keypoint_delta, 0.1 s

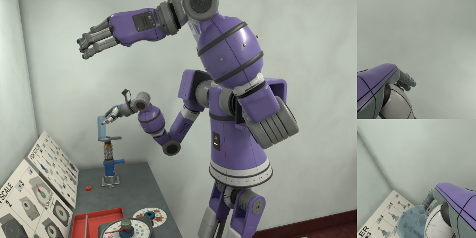R -360 298 1198, -76 56 -32, -37 2 93, 39, tips 15 9 120, 15 81 113, 6 45 63, -10 43 56. L -159 -29 610, -66 40 64, 68 -3 73, 96, tips 15 12 123, 21 -106 124, 4 -106 125, -13 -107 122. Base. Camera 648, 0 24 97, 100 1 0

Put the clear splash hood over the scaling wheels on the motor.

R493505551493500516505500489t502519498i502485496m500499501r500500500 L500500500 B500500500
